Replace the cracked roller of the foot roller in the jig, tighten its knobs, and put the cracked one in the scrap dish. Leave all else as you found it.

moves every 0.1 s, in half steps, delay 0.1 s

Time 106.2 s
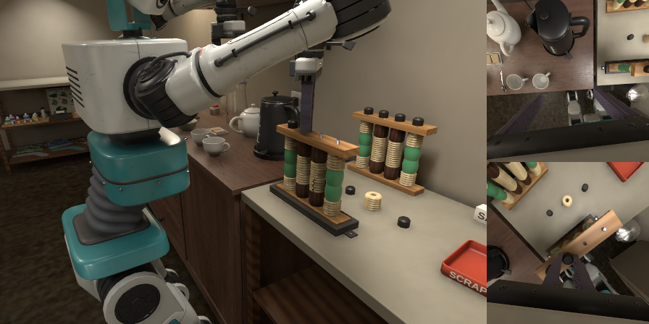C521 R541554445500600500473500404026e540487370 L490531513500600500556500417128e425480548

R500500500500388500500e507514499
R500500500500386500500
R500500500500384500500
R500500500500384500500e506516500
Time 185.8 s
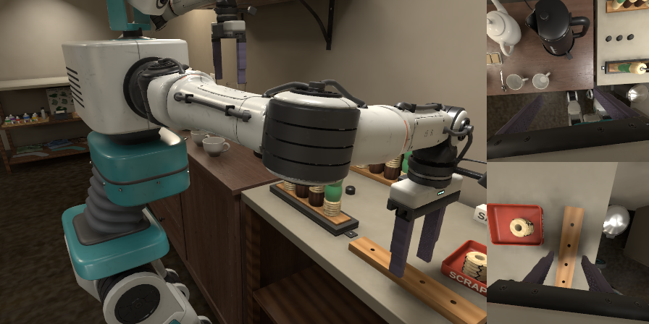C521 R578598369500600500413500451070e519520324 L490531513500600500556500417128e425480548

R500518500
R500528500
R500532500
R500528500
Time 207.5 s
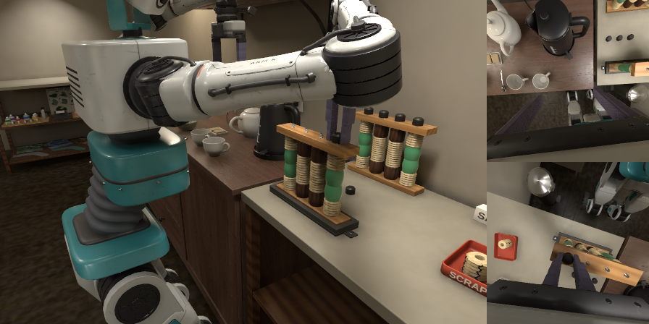C521 R555554421500600500437500577026e539506350 L490531513500600500556500417128e425480548

R500502500500614500500e497494497
R500502500500616500500
R500502500500616500500
R500502500500616500500e497492497
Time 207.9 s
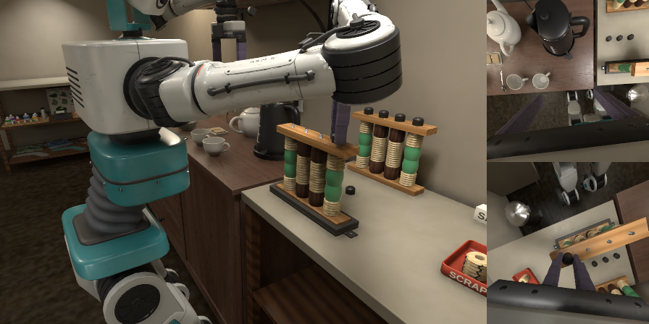C521 R555554421500600500512500599026e539505350 L490531513500600500556500417128e425480548

R500502500500616500500
R500502500500616500500
R500502500500616500500
R500502500500616500500e497494497
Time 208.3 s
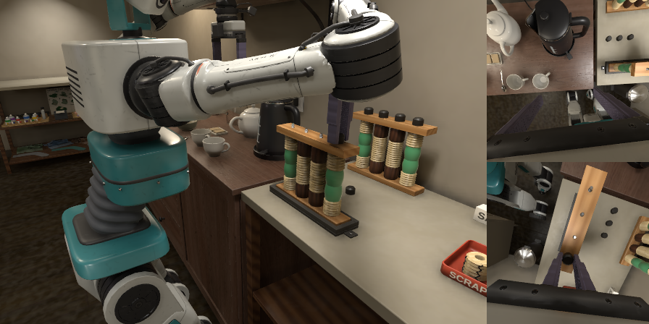C521 R555554421500600500584500554026e539504350 L490531513500600500556500417128e425480548

R500502500500614500500
R500502500500614500500
R499502499500616500500e497492500
R499502499500616500500
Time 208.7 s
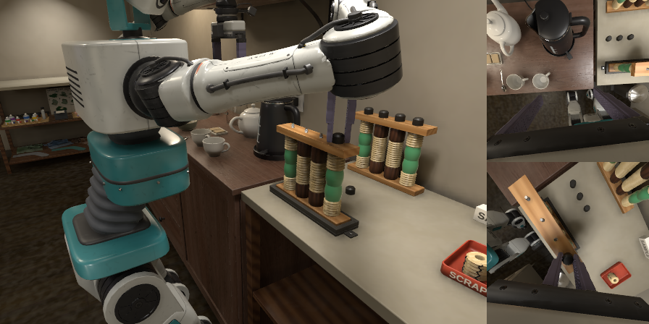C521 R555554421500600500595500469026e538504350 L490531513500600500556500417128e425480548

R499502499499616501500
R500502500499616501500e499490501
R500502500500616500500
R497502500500616500500
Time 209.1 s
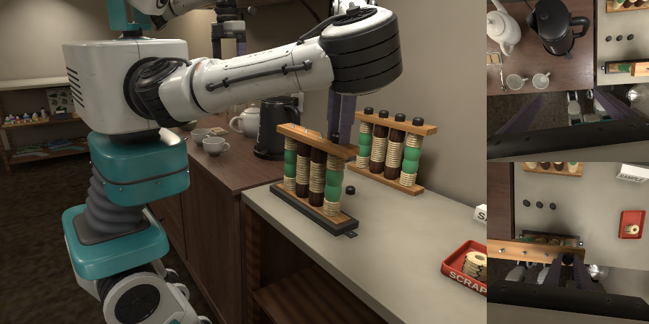C521 R555554421500600500536500407026e538502349 L490531513500600500556500417128e425480548

R497502500499616501500
R499502501499616501500e497488500
R499502501500614500500
R499502501500614500500
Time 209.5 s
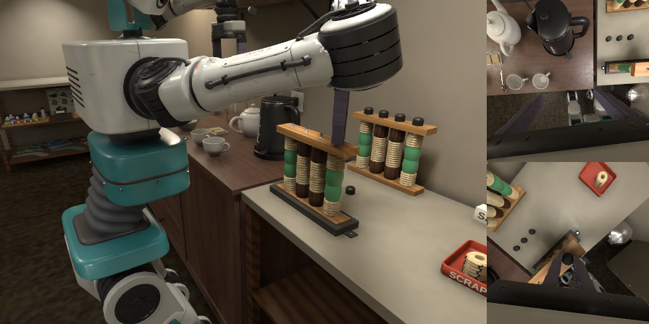C521 R555554421500600500451500413026e537500349 L490531513500600500556500417128e425480548

R499502501500616500500
R499502501500608500511e497492500
R499502501500566500500
R499502501500524500500
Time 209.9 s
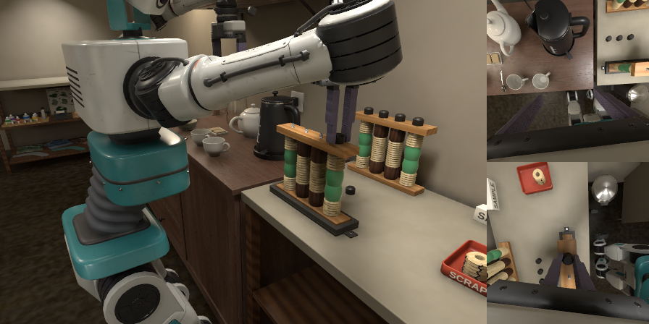C521 R555554421500600500402500480026e537499349 L490531513500600500556500417128e425480548

hold
hold
hold
R501500499500490500500
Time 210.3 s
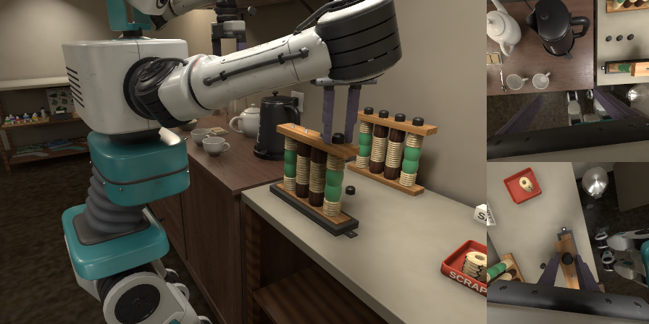C521 R554554421500600500400500490037e537498349 L490531513500600500556500417128e425480548

R501500499500450500500
R500500500500408500500
R500500500500388500500e501504501
R500500500500384500500
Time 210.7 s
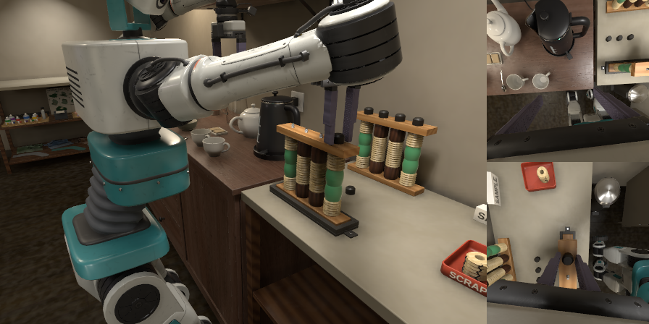C521 R555554421500600500411500455037e537500349 L490531513500600500556500417128e425480548

R500500500500384500500
R500500500499384501500
R500500500500386500500e501502501
R500500500500386500500
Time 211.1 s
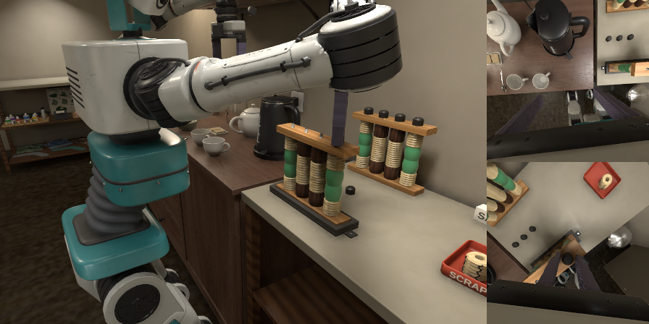C521 R555554421500600500478500402037e538501349 L490531513500600500556500417128e425480548

R500498500500384500500
R500500500500384500500
R500502500500384500500e501502501
R500500500500384500500
